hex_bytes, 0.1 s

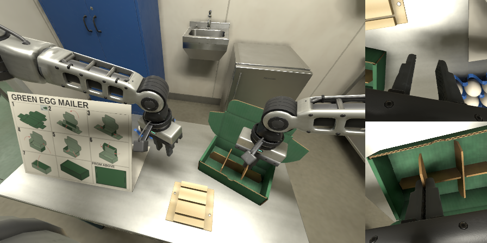R 204 416 230, 0 100 0, -84 0 54, 2. L -57 386 266, 3 100 3, -84 1 55, 30. Base. Head 16 45. Camera 528, 0 71 71, 100 0 0

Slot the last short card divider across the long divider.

7FD8058097FC7FE80EF60800800800800800800B9E800800800800800
